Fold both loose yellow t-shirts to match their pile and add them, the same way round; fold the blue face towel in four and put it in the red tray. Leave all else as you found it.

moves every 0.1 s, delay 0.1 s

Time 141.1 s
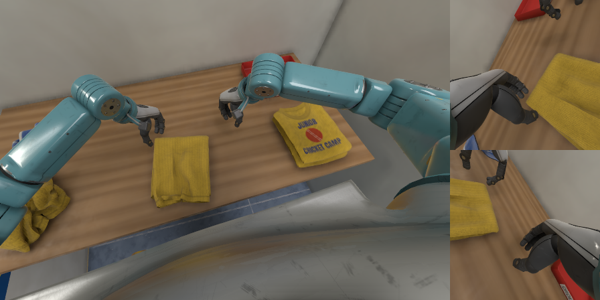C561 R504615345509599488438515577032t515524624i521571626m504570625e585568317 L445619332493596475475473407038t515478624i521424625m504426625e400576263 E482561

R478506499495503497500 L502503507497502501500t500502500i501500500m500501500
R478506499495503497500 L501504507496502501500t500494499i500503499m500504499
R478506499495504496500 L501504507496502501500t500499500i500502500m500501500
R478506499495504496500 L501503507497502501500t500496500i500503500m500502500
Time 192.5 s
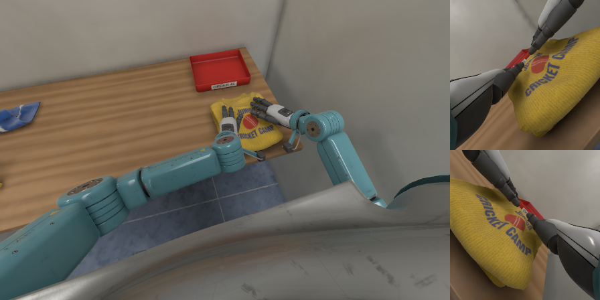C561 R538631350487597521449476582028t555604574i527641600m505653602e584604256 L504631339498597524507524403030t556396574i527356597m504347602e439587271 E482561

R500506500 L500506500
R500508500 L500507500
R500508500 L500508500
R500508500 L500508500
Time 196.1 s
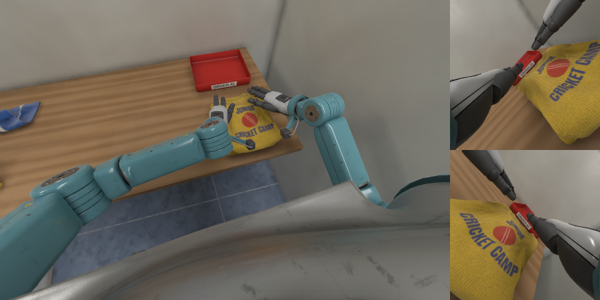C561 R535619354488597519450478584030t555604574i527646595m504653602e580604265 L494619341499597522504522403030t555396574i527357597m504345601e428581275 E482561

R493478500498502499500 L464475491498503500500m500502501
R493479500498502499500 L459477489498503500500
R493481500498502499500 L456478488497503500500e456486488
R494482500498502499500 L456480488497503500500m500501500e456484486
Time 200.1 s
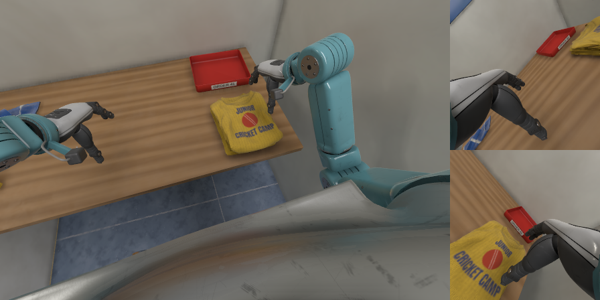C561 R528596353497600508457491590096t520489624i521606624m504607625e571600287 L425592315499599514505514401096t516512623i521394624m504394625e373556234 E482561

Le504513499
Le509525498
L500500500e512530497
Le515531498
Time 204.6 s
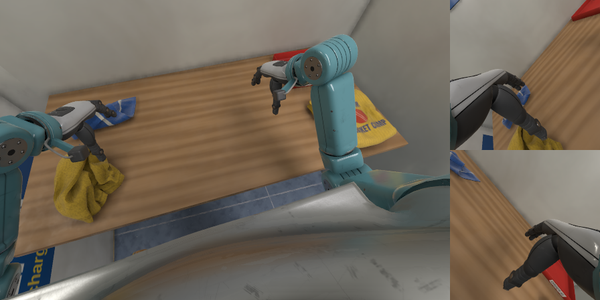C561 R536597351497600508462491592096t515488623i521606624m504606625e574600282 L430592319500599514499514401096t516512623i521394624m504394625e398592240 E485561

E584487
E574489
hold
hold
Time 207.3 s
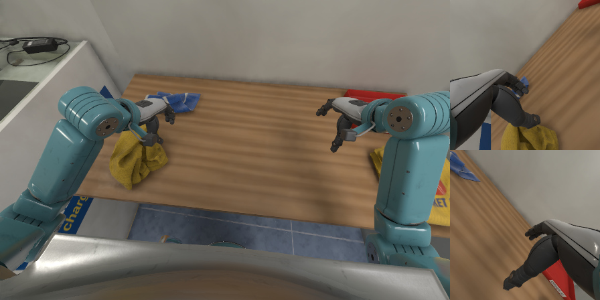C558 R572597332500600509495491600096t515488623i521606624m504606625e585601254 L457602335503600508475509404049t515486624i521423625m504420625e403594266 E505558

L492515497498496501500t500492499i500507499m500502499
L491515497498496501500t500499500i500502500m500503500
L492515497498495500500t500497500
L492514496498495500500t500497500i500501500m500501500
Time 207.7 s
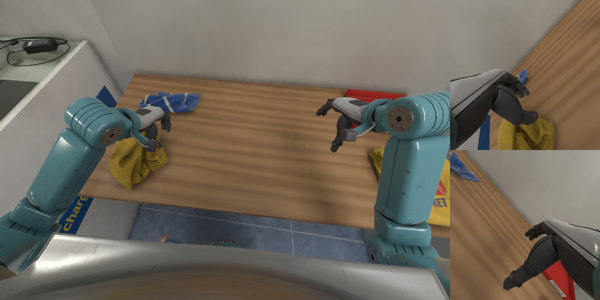C558 R572597332500600509495491600096t515488623i521606624m504606625e585601254 L453608333502600506481506402043t515482624i521426625m504423625e402595261 E505558

L493513497498496501500t501486498i500508499m500503499
L492513497498496501500t500497500i500502500m500502500
L493513497498496500500t500504500i500497500m500501500
L493513497498497500500
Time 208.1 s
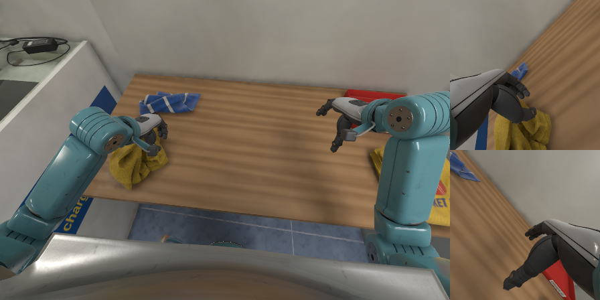C558 R572597332500600509495491600096t515488623i521606624m504606625e585601254 L450614332501600503487503401035t515477624i521428625m504425625e401596257 E505558

L494511498498497501500
L494510498498497501500
L496509498499498500500
L497505499
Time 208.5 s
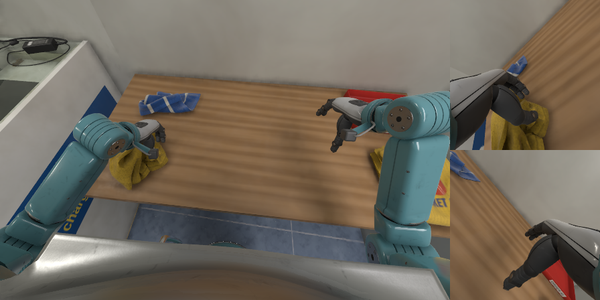C558 R572597332500600509495491600096t515488623i521606624m504606625e585601254 L447618331500600500491500400042t515482624i521425625m504425625e400596255 E505558

L499502499500499500500
L500500500
hold
hold
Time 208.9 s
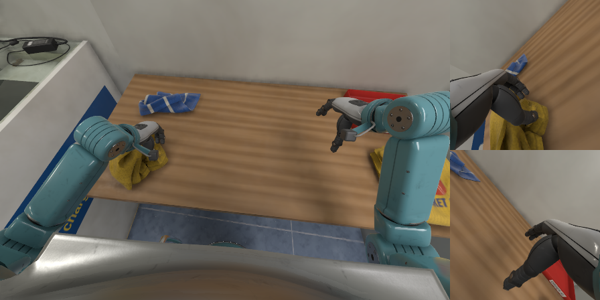C558 R572597332500600509495491600096t515488623i521606624m504606625e585601254 L447619331500600500492500400042t515482624i521425625m504425625e400597254 E505558

hold
hold
L501500500
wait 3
L498506500t500497500i500502500m500503500
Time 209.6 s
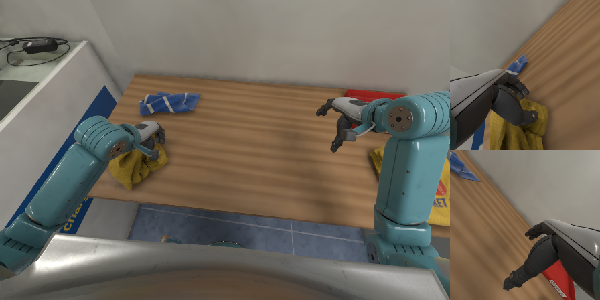C558 R572597332500600509495491600096t515488623i521606624m504606625e585601254 L447619331500600500492500400042t515482624i521425625m504425625e401597255 E505558

L496512500i500501500m500501500
L495516500t501487498i500507499m500504499
L495516500t500498500i500502500m500502500
L495516500t500493499i500504500m500503500
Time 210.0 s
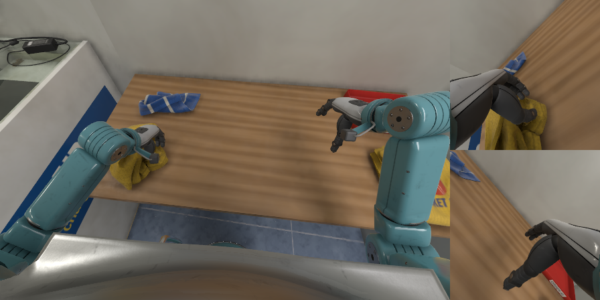C558 R572597332500600509495491600096t515488623i521606624m504606625e585601254 L446624331500600500492500400029t516474623i521430624m504428624e400597251 E505558

L496514501t499504501i500498501m500500501
L497509501t500497500i500502500m500501500
L499503500t500505501i500498500m500499500
Li500499500
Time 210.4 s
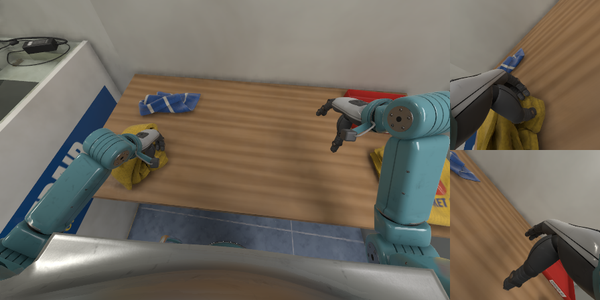C558 R572597332500600509495491600096t515488623i521606624m504606625e585601254 L444628331500600500492500400030t515474624i521430625m504429625e399597249 E505558

hold
L500501500
L500503500
L500507500
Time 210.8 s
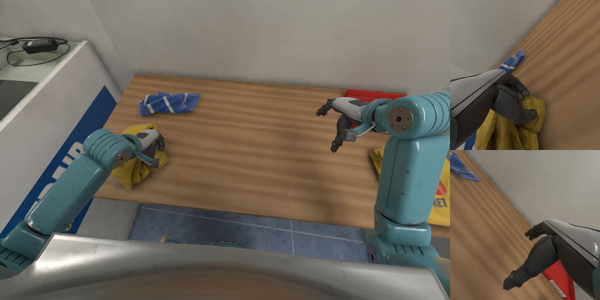C558 R572597332500600509495491600096t515488623i521606624m504606625e585601254 L444629331500600500492500400035t515478624i521429625m504428625e399597249 E505558

L500510500
L500511500
L500511500
L500511500
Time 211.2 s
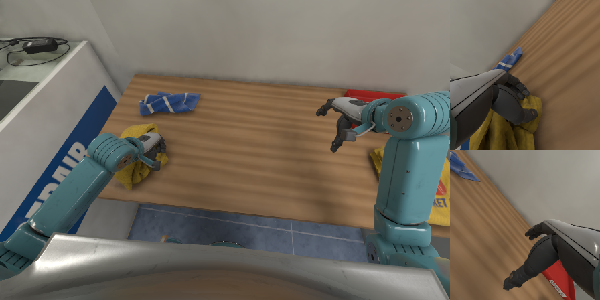C558 R572597332500600509495491600096t515488623i521606624m504606625e585601254 L444633331500600500492500400035t515478624i521429625m504428625e400597248 E505558

L500510500
L500509500
L500506500
L500504499m500500501
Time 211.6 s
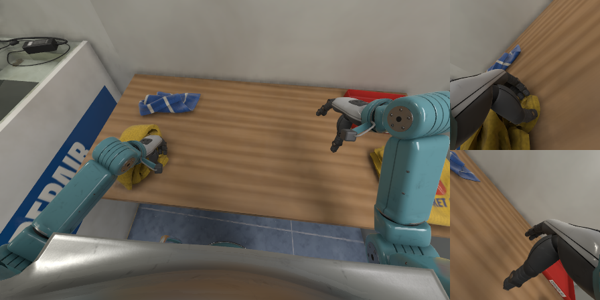C558 R572597332500600509495491600096t515488623i521606624m504606625e585601254 L444636331500600501492501400034t515478624i521429625m504429624e401598247 E505558

hold
Lm500499502
Lt500498500
Lt500495500i500504500m500503501
hold
Lt500496500i500504500m500504501
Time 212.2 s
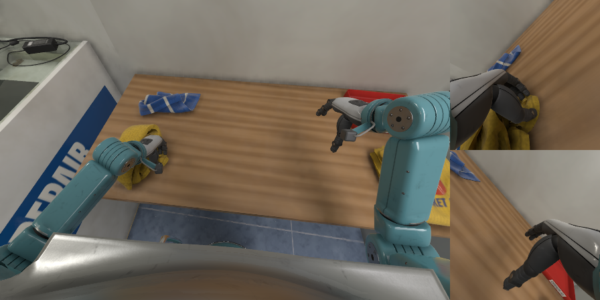C558 R572597332500600509495491600096t515488623i521606624m504606625e585601254 L444636331500600501491501400028t515474624i521432625m504431625e401598247 E505558

Lt500496500i500504500m500504501
Lt500496500i500504500
Lt500496500i500504500m500504500
Lt500496500i500504500m500504500
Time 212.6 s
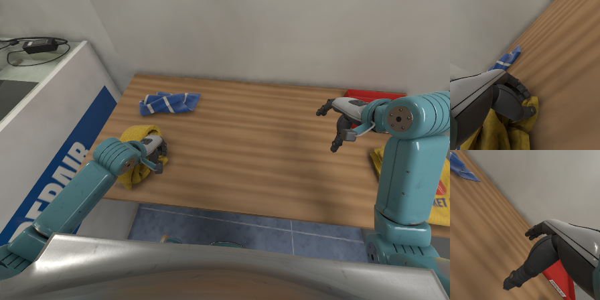C558 R572597332500600509495491600096t515488623i521606624m504606625e585601254 L444636331500600501491501400019t516470624i521436625m504436625e401598247 E505558

Lt500496500i500504500
Lt500496500i500504500m500503501
Lt499496500i500504500m500503501
Lt499495500i500504500
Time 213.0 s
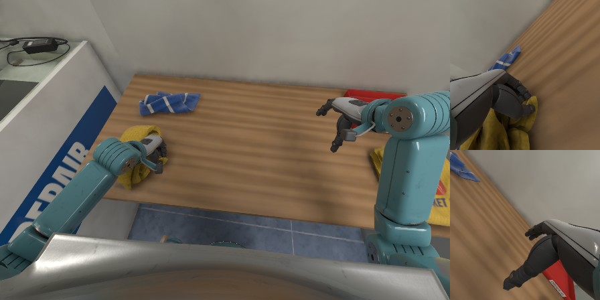C558 R572597332500600509495491600096t515488623i521606624m504606625e585601254 L444636331500600501491501400012t516467625i521440625m504439624e401598247 E505558

Lt500495500i500505500m500497501
Lt500494500i500505500
Lt500494500i500505500
Lt500493499i500506499
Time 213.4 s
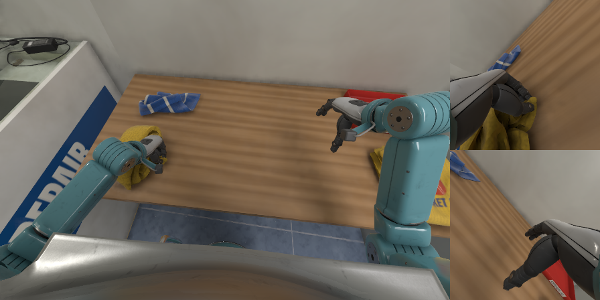C558 R572597332500600509495491600096t515488623i521606624m504606625e585601254 L444636331500600501491501400007t515463625i521444626m504439624e401598247 E505558

Lt501491499i500507499
Lt501496499i500508498
Lt502487495i499509496m500501500
Lt504473488i497518492m500506498
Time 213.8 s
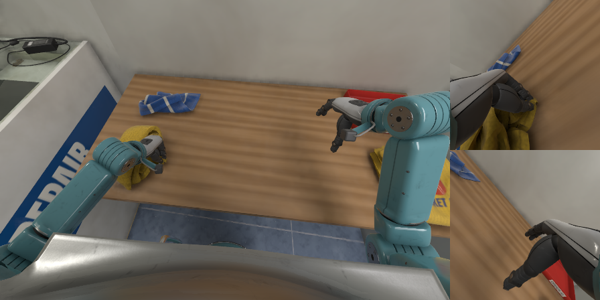C558 R572597332500600509495491600096t515488623i521606624m504606625e585601254 L444636331500600501492501400004t514462626i522447626m504439624e401598247 E505558

Lt505461480i496525487m500510496
Lt505462480m500510496
Li493523488
Li495525487
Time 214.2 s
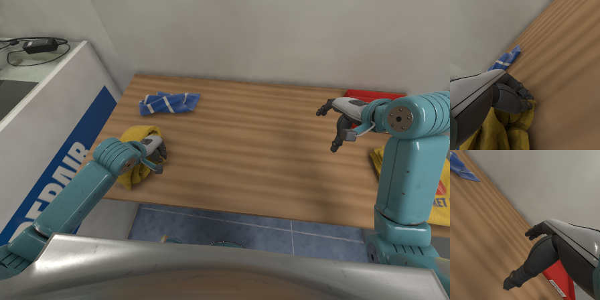C558 R572597332500600509495491600096t515488623i521606624m504606625e585601254 L444636331500600501491501400000t512458624i522447626m504440623e401598247 E505558

Lm501509497
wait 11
L501494500
L503485500
L505477501
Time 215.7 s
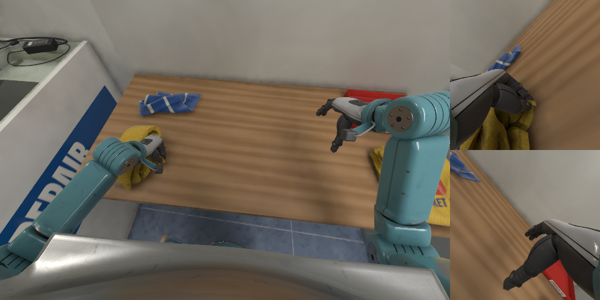C558 R572597332500600509495491600096t515488623i521606624m504606625e585601254 L445634331500600500492500400000t510458624i522448626m504440624e401598248 E505558

L507473501m500510496
L509471502501501500500
L511470502501502500500
L513470502502503500500
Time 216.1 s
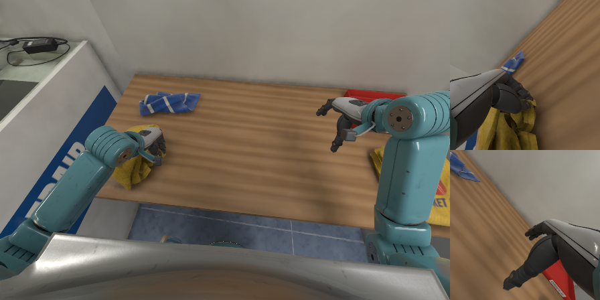C558 R572597332500600509495491600096t515488623i521606624m504606625e585601254 L447625331500600501491501400000t510457624i522448626m504439624e401598252 E505558

L516470502503503500500
L517471502503503500500
L518472502502502499500
L519475503502502499500
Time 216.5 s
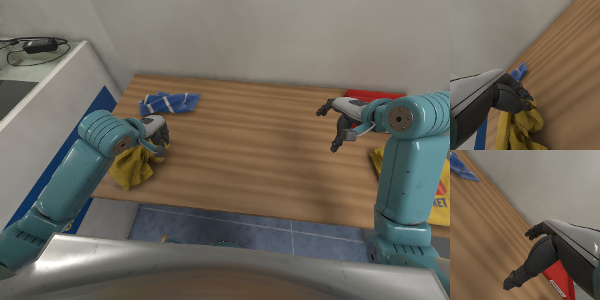C558 R572597332500600509495491600096t515488623i521606624m504606625e585601254 L455611333500600505487505401000t509457624i522449626m504439625e406598262 E505558

L519477503502503500500
L517480503502503500500
L516484503
L510491502501501500500
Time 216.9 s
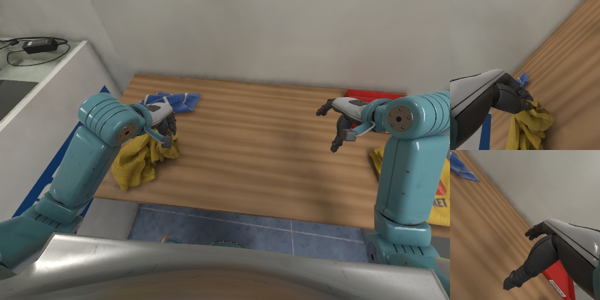C558 R572597332500600509495491600096t515488623i521606624m504606625e585601254 L461602334501600508484508402000t509457624i522449626m504439625e410598268 E505558

hold
hold
hold
hold
hold
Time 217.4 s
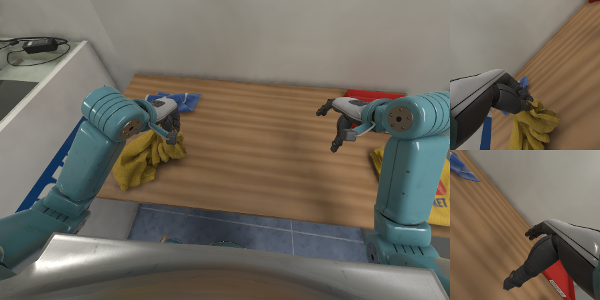C558 R572597332500600509495491600096t515488623i521606624m504606625e585601254 L464600334501600508483508402000t509457624i522449626m504439625e413597271 E505558

hold
hold
L500499500
hold
hold
L500500500
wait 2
L504490503502501499500
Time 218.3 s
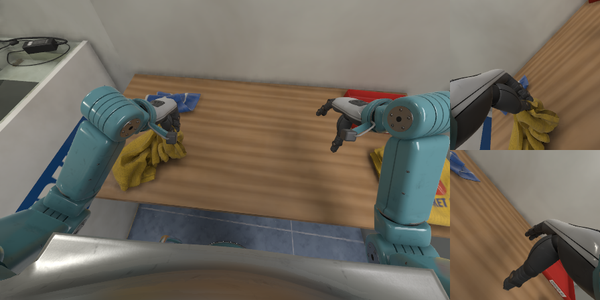C558 R572597332500600509495491600096t515488623i521606624m504606625e585601254 L464600334501600508483508402000t509457624i522449626m504439625e413597271 E505558

L509480506504502499500
L513473508505502499500
L514471509506502499500
L514468510506503498500
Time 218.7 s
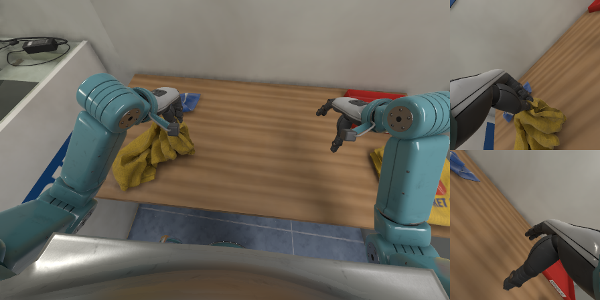C558 R572597332500600509495491600096t515488623i521606624m504606625e585601254 L469589338503599515480516403000t509456624i522449626m504439625e417595278 E505558

L514466510506503498500
L514464511507503498500
L515462511507504498500
L515460511507504498500
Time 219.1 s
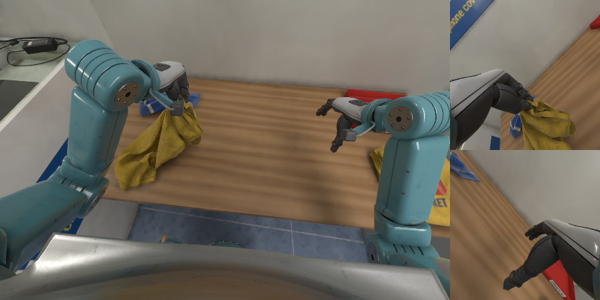C558 R572597332500600509495491600096t515488623i521606624m504606625e585601254 L475574342507597524476525406000t509456624i522449626m504439625e423590289 E505558

L514459511508503498500
L514458510509503498500
L514457511509504498500
L514456512509504497500
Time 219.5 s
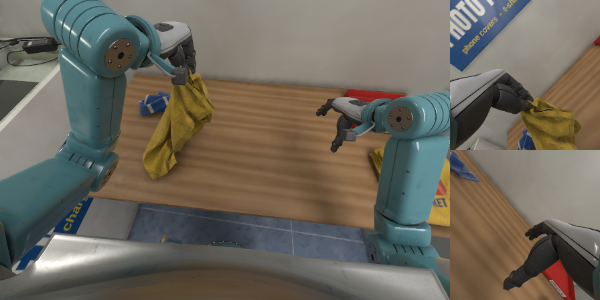C558 R572597332500600509495491600096t515488623i521606624m504606625e585601254 L480559347510594534473535410000t509456624i522449626m504439625e428583297 E505558

L513454512510504496500
L512454512510503496500e501471519
L512455511510503496500e495468518
L511455510510503496500e500471515
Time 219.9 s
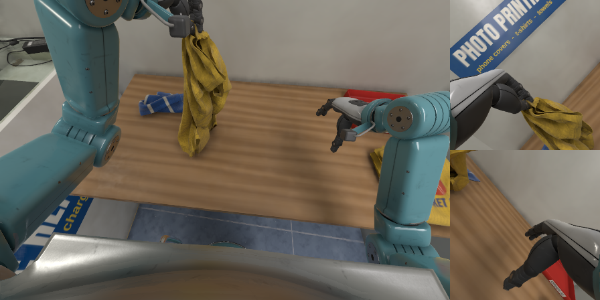C558 R572597332500600509495491600096t515488623i521606624m504606625e585601254 L486539352517587546471549418000t507454623i521451625m504438625e432572306 E505558

L510455507510504496500e505474513
L510455504510504496500e498470512
L508456501509503497500t513469483e498469511
L506457499508502497500i498516491e503472509
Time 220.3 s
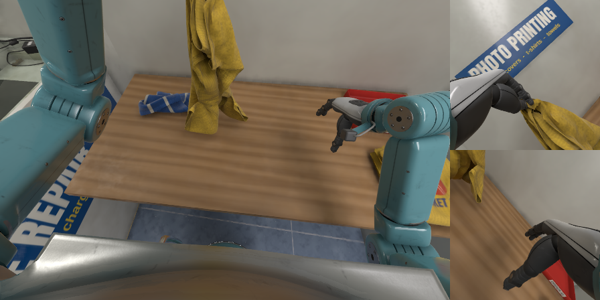C558 R572597332500600509495491600096t515488623i521606624m504606625e585601254 L491517355524578557469562428000t506452622i521457622m504437626e432556313 E505558

L507458498507501496500e502471507
L506460499507501497500e497469506
L505461499507501497500e499472505
L504464499506501497500m501514494
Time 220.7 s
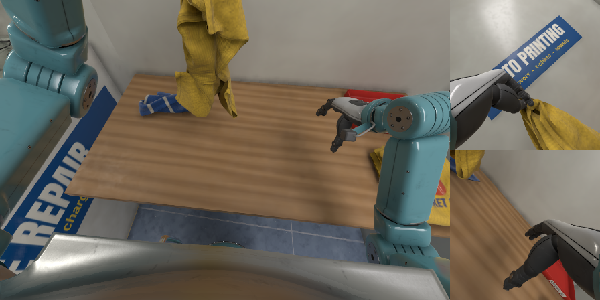C558 R572597332500600509495491600096t515488623i521606624m504606625e585601254 L494502355528572564471569434000t505451621i520459622m504436626e432546315 E505558

L504466499506501497500
L504469499505501498500e500478501
L503473499505501498500e494478500
L501483499e493484499
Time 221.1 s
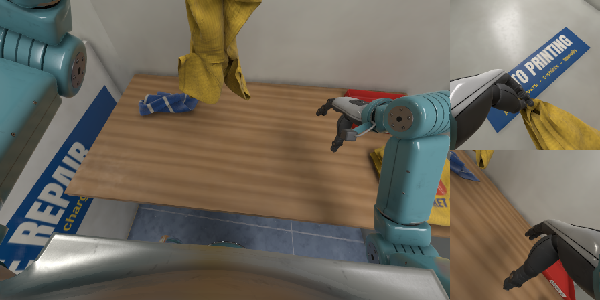C558 R572597332500600509495491600096t515488623i521606624m504606625e585601254 L496486355532565569473576441000t505451621i520459622m504436626e433534316 E505558

Le497496500
hold
hold
E500498
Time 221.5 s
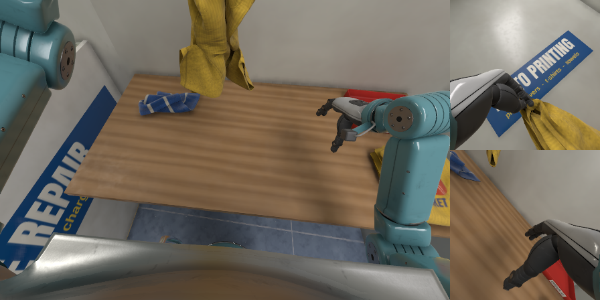C558 R572597332500600509495491600096t515488623i521606624m504606625e585601254 L496485355532564569473577442000t505451621i520459621m504436626e432532316 E505558

E497483
E492456
E486427
E483412
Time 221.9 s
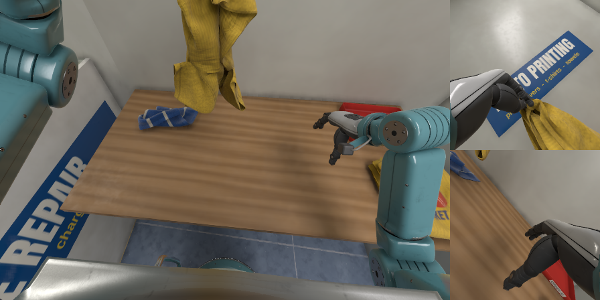C549 R569599331500600509493491599096t515488623i521606624m504606625e585603254 L492487352530564570475577441000t505451621i520459621m504436626e430534312 E503550

E484420
E489447
hold
hold
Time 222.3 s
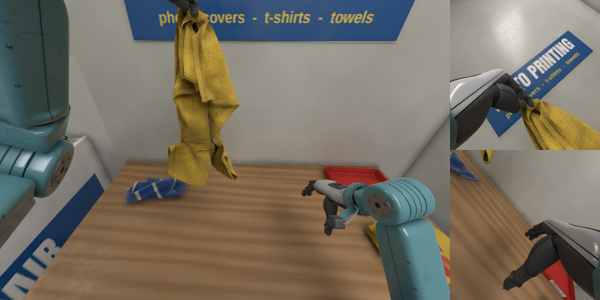C534 R564604332499600509487491599096t515488623i521606624m504606625e584608255 L486492348526564572478577440000t505451621i520459621m504436626e426540304 E500534

hold
hold
hold
hold
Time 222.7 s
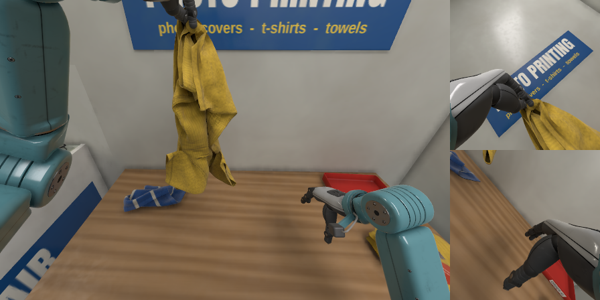C533 R563605332499600509487491599096t515488623i521606624m504606625e583609255 L486492348526564572478577440000t505451621i520459621m504436626e426540304 E500533

hold
hold
hold
hold
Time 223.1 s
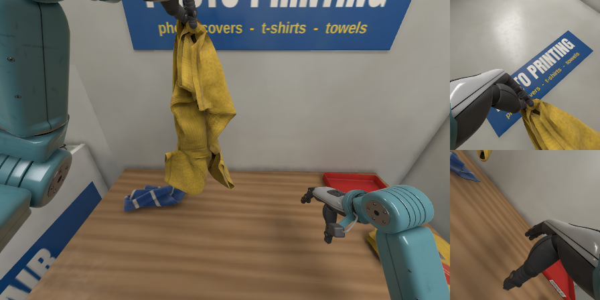C533 R563605332499600509487491599096t515488623i521606624m504606625e583609255 L486492348526564572478577440000t505451621i520459621m504436626e426540304 E500533

hold
hold
hold
hold
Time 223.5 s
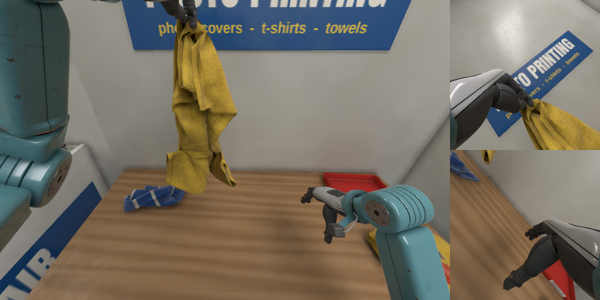C533 R563605332499600509487491599096t515488623i521606624m504606625e583609255 L486492348526564572478577440000t506451621i520459621m504436626e426540304 E500533

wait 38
R496498501501502504500t500511501i500490501m500495500
R492496502502504508500t500516501i500485501m500489500
R489495502503505511500t500516501i500485501m500488500
R488494503503506512500t500507500i500494500m500488500
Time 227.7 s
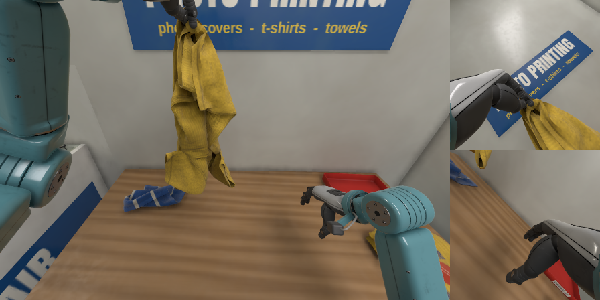C533 R560603332490599511492488599077t515502624i521591625m504597625e580610255 L486492348526564572478577440000t506451621i520459621m504436626e426540304 E500533

R487494503503506513500t500506500i500494500m500489500e491503495
R486494503504506514500t500510500i500493500m500498500e498502493
R485494503504507515500t500503500i500498500m500499500e500502491
R484494503504507515500t500504500i500497500m500498500e499503491
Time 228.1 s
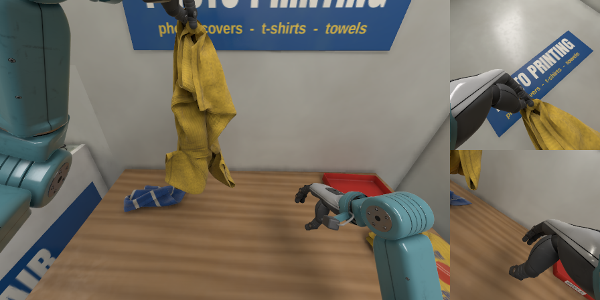C533 R554601334474595517503483599062t515510624i521585625m504589625e578611253 L486492348526564572478577440000t506451621i520459621m504436626e426540304 E500533

R483493503504508516500t500498500i500501500m500496500e498503491
R483494503504508516500e498504490
R483493504505508517500e499503489
R482494503505508517500e495504488
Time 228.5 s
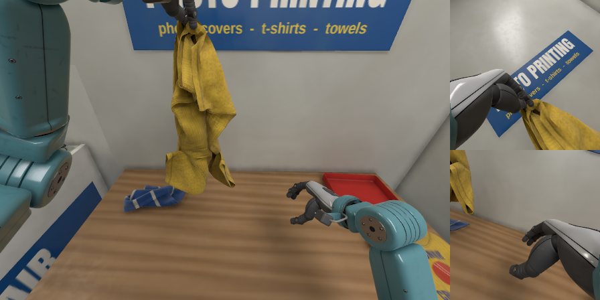C533 R545597336453584528521480596061t515509624i521585625m504586625e577613248 L486492348526564572478577440000t506451621i520459621m504436626e426540304 E500533

R482493503504508517500e494504488
R481494503504508518500e496503488
R481494504505508518500e498503488
R481494503505508517500e497503489
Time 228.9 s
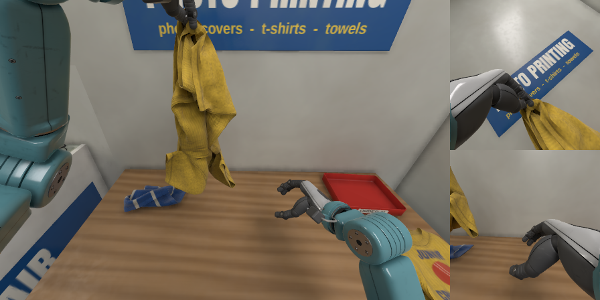C533 R537594338438567539537481591061t515509624i521585625m504586625e575614243 L486492348526564572478577440000t506451621i520459621m504436626e426540304 E500533

R482493503505508517500e492503490
R482494503504508517500e487504490
R482495503504508516500e483504490
R482495503504507515500e482503490
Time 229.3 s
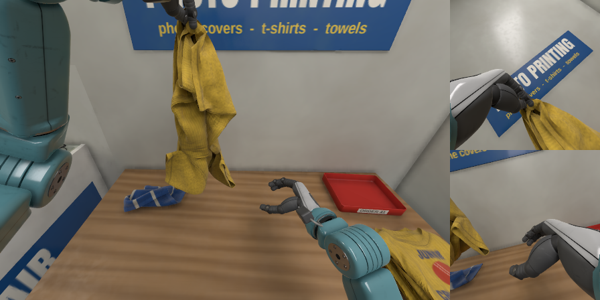C533 R529591340429548551552486585061t515509624i521585625m504586625e570616239 L486492348526564572478577440000t506451621i520459621m504436626e426540304 E500533

R483495503504507515500e481503491
R484496503504507514500e481502492
R484496503503506513500e482502493
R485496503503506513500e483501494
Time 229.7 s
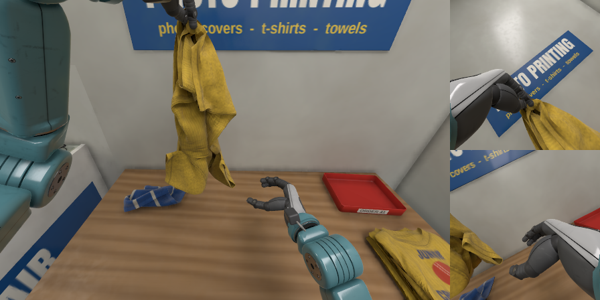C533 R522588341426530560562494579061t515509624i521585625m504586625e563617236 L486492348526564572478577440000t506451621i520459621m504436626e426540304 E500533

R487497502503505512500e484500494
R489497502503504510500e487500495
R493498501e492500498
R497499500500501502500e497500500
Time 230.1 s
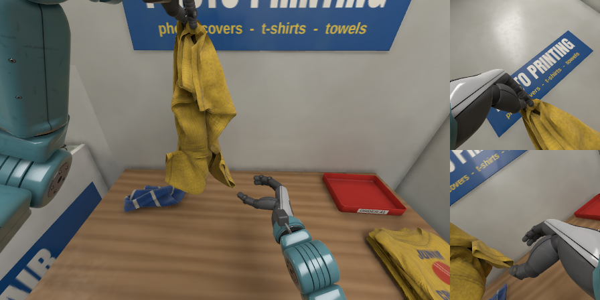C533 R517586342427518565567500575061t515509624i521585625m504586625e557617234 L486492348526564572478577440000t506451621i520459621m504436626e426540304 E500533

hold
hold
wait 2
R501500500
hold
